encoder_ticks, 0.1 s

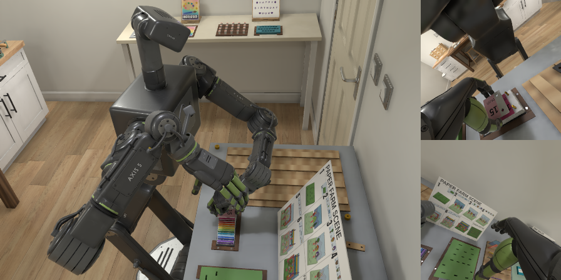R joints 120 86 -69 137 100 -100 52, 302 -308 420, 0 0 -100, 100 0 0, 96, tips 15 -12 123, 21 106 124, 4 106 125, -13 107 122, -28 104 102. L joints 55 4 -82 94 92 -92 -82, 238 -73 75, -1 0 -100, 98 18 -1, 55, tips 15 -11 125, 24 -81 126, 6 -81 125, -10 -41 60, -21 -40 54. Torso joints 471. Base. Camera 506 -874 1069, -27 73 -63, 95 30 -7
3415,3024,1259,3602,3183,912,2634,96,15,-12,123,21,106,124,4,106,125,-13,107,122,-28,104,102,2670,2095,1120,3114,3096,999,1119,55,15,-11,125,24,-81,126,6,-81,125,-10,-41,60,-21,-40,54,471,0,0,2048

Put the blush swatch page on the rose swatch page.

3415,3024,1259,3603,3183,912,2635,96,15,-12,123,21,106,124,4,106,125,-13,107,122,-28,104,102,2668,2102,1119,3121,3096,999,1119,40,15,-16,124,24,-80,125,6,-78,125,-10,-41,60,-21,-40,54,471,0,0,2048
